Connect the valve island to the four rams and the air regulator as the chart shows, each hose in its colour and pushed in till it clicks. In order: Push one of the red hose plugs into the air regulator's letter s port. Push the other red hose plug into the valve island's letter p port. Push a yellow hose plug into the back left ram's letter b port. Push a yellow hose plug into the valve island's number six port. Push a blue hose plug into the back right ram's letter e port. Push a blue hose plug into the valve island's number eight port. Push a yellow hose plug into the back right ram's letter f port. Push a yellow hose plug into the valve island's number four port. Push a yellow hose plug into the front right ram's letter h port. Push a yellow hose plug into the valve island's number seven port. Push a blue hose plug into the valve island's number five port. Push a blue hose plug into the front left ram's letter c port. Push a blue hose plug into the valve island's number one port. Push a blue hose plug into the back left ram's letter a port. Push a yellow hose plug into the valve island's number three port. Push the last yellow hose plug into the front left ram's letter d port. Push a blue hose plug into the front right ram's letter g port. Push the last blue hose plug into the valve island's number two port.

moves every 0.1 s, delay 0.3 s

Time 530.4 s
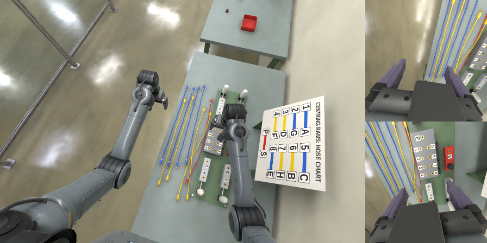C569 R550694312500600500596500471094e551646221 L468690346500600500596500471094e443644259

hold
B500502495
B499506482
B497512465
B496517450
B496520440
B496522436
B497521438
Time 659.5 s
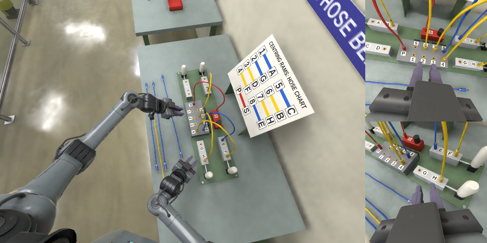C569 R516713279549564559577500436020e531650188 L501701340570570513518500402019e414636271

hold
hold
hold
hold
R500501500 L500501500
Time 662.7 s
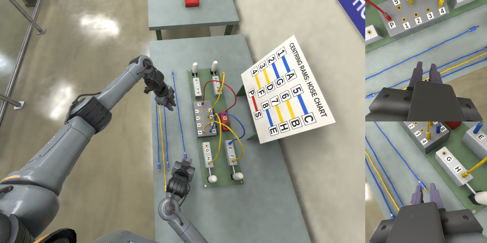C569 R508711279521578558594500467020e540651179 L488699346529595485453500412019e434611297

R498502507495492501500 L502505509507514507500
R498503508495492501500 L503506509508515507500
R498504508496492501500 L504506509508515507500
R498505507496492501500 L505507509508515507500
R498505507496492501500 L505509508508515506500
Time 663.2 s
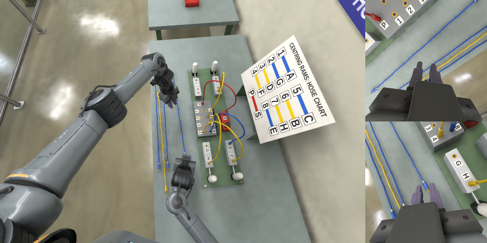C569 R507711283510584554598500482020e543652181 L488701351510599491430500429019e447605299

R499505507496493500500 L506510508509515505500
R499505506495492500500 L507511507509514505500
R499506506495492500500 L506512507509514505500
R500506505496492500500 L507512507510515504500
R499506505496492500500 L505512506510515503500
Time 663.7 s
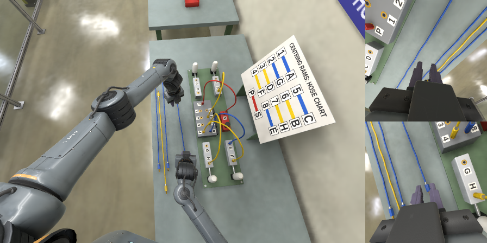C569 R506714287502588548600500497020e545652185 L491705356498600505412500452019e453606298

R499507504495493500500 L505514505510514502500
R499507503495495500500 L505515504511511502500
R500506502495496500500 L504515503511507502500
R500506501496498500500 L503513501509504501500
R500504501497499500500 L501510501507502501500
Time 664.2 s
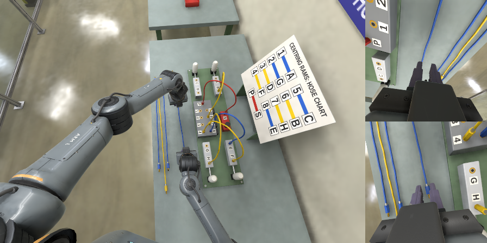C569 R506718290496592540599500512020e544652188 L494712359494597524402500478019e450610296

R500502501 L500505501
hold
L500500500
hold
R500501499
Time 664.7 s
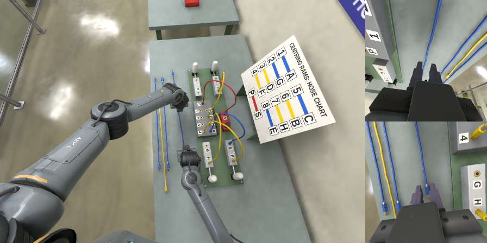C569 R506720290494594534599500515020e542652191 L495718360494592538401500486019e447614294

R500508498
R500516496
R499519495
R499518495
R500515496
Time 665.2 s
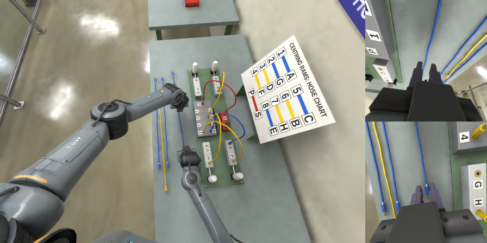C569 R506722290494594534599500516020e542652191 L495718360494592538401500486019e447614294

R501511496
R501508497
R500507499
R500505500
R500503501
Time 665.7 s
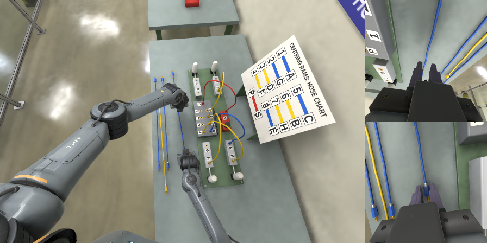C569 R506730288494594534599500515020e540652190 L495718360494592538401500486019e447614294

hold
hold
R500500500500501500480
hold
hold
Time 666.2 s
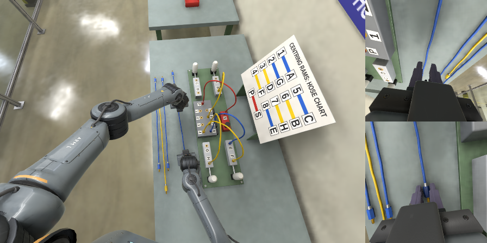C569 R506733288494594534599500516020e540652190 L495718360494592538401500486019e447614294

hold
hold
hold
hold
hold
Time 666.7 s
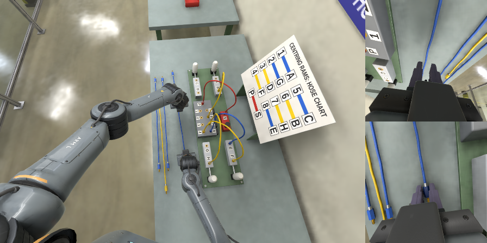C569 R506733288495594534599500515014e540651190 L495718360494592538401500486019e447614294

R501496495
R502491490
R503491480
R504493472
R505496463
R506497458
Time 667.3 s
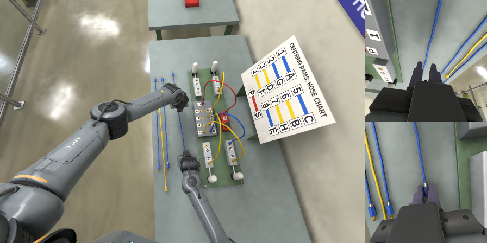C569 R506731285495594534599500515014e541652188 L495718360494592538401500486019e447614294

R506499455
R506499455 L500500499501500500500
R506500455 L501500498
R507500455e520489468 L500500498501500500500
R507500456e520488469 L501500498502500500500
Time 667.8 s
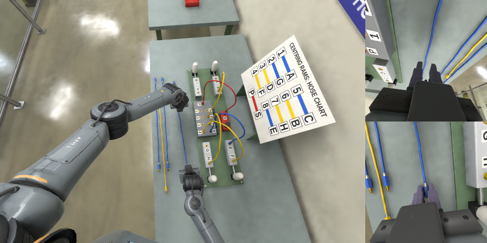C569 R509728265495594534599500515014e548650170 L495718360494592538401500486019e447614294

R507501456 L500500497
R506502455 L500500496502500500500
R506502456 L500500496503500501500
R506503461 L501500496503500501500
R505504468 L501500496502500500500
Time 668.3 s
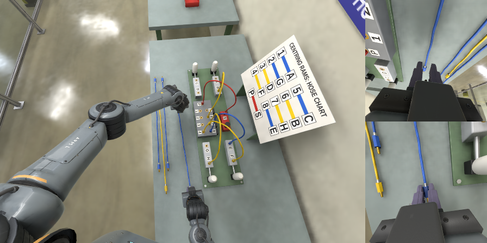C569 R512728240495594534599500515014e558644151 L495718359494591541401500486019e445615294

R503506477 L500499496503500500500
R502507484 L500499495503500501500
R501507491 L500500494503500501500
R501506495500500500515 L501500495503500500500
R500503499500500500506 L500500497
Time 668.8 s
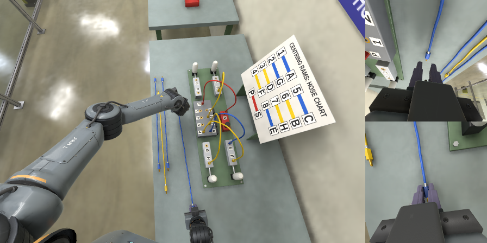C569 R515730221495594534599500515014e564636140 L496718357494589546401500486019e442616294

R500501500 L500500499
hold
hold
hold
hold
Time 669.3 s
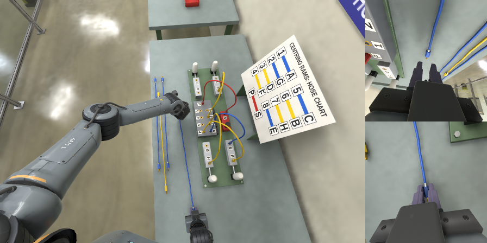C569 R516733218495594534599500515014e564636139 L496717355493587549401500486019e440616294

Re511503508
Re521505515
Re522506517
Re521506518
R500498499e517504515 L500500498502500500500
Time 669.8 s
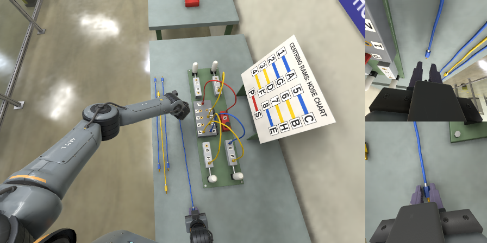C569 R515733218495594534599500515020e566636141 L496718354493587549401500486019e440616294

R500492500498500500500e509501507 L501500494505500501500
R500488500494500499500 L501500490505500501500
R499488501489500498500 L501500492504499500500
R499488504485500498500 L500499495504499500500
R499489504483500498500 L501499496503500501500
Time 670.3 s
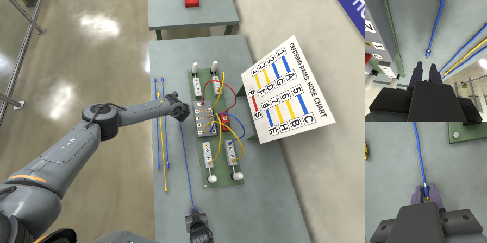C569 R516731218495594533599500515020e576638148 L496718353492585552401500486019e439617293

R500489503482500497500e493512522 L501500496502500501500
R499490504482499497500e491513524 L501500496503500500500
R499491506482500497500 L501499496503500500500
R499492505482500497500 L500499496
R499493506484500498500 L500500497501500500500
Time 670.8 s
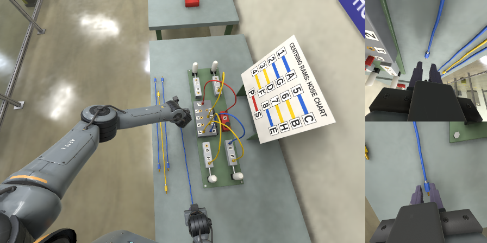C569 R516725219499600506599500515020e572643154 L496717350491582557401500485019e438618293

R499494507486500498500 L500500498502500500500
R499495505488500498500 L500500498
R500497504491500499500
R500498503494500499500 L501500499
hold
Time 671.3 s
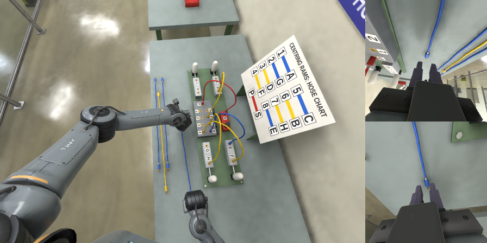C569 R515720222504597475599500515020e563649166 L497717348491579560401500485019e437618292

R500500500
hold
hold
hold
hold
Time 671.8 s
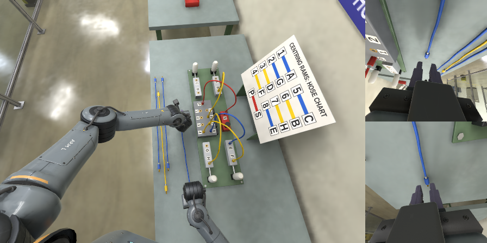C569 R515719224505594466599500515020e560650170 L497717348491579560401500485019e437618292

Re496499494
hold
Re494498492
hold
R500503498498500500500e491499494 L499504504501500501500
R501511493494500499500e485500496 L497514514504500501500
R502517488491500499500 L496521522506500501500
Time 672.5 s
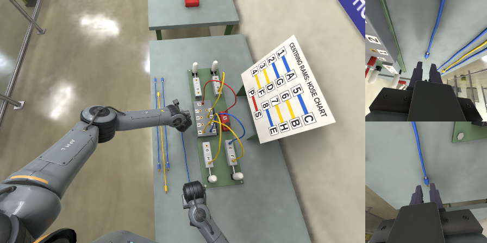C569 R515720224505594466599500515020e558650168 L497717348491579560401500485019e437618292

R502519487490500499500 L495523525506500501500
R502518489490501498500 L496520522506500501500
R501514493492501498500 L497515513505500500500
R500510496495500499500 L499510505504500500500
R500507498 L499508501
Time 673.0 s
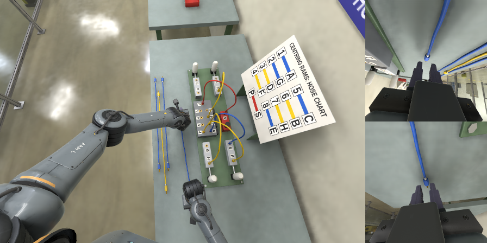C569 R515726219506589455599500515020e551650167 L495725356489575566401499485019e446621289

R500505500 L501506500
R500504501 L500504500
R500503500 L500503500
hold
hold
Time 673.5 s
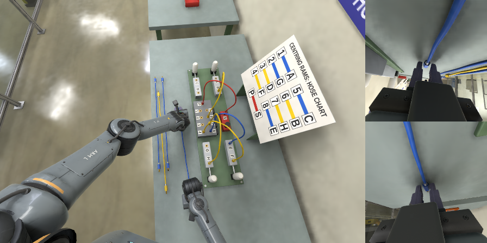C569 R516731217508585448599500514020e548650171 L495731360489571570401500485019e454625284

R500501500500500500480 L500500501500500500480
L499500501
hold
hold
hold
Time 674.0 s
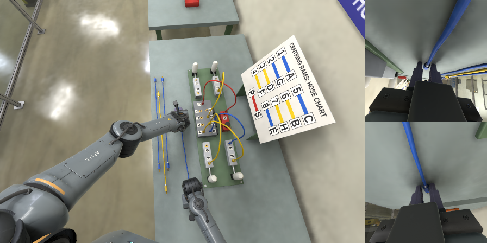C569 R516732217508585448599500514020e548650171 L495732360489571570401500485019e455626283

hold
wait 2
R501494501504500501500 L500494499495500499500
R502486502510500502500 L500487499490499498500
R504477504514502502500 L499478499486497497500
R507470505516504502500 L499471499484495497500
